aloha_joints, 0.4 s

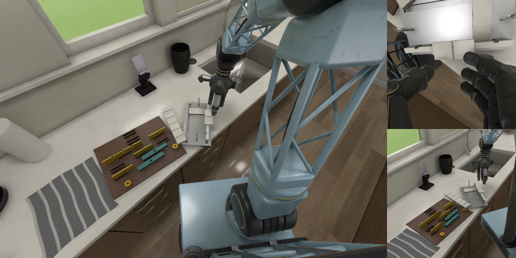R joints -4 14 -4 122 8 51 13, 539 28 1072, -12 9 -99, 94 -31 -14, 47, tips 0 -42 176, 30 28 178, 0 27 178, -30 29 178. Torso joints 538. Camera 11 196 1677, 55 -6 -83, -11 -99 0
[-0.062, 0.249, -0.066, 2.137, 0.141, 0.883, 0.227, 0.31, 0.000, -0.042, 0.176, 0.030, 0.028, 0.178, 0.000, 0.027, 0.178, -0.030, 0.029, 0.178, 0.538]

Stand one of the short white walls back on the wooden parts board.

[0.014, 0.268, -0.113, 2.138, 0.352, 0.933, 0.392, 0.24, 0.000, -0.035, 0.176, 0.030, 0.026, 0.178, 0.000, 0.025, 0.178, -0.030, 0.026, 0.178, 0.538]
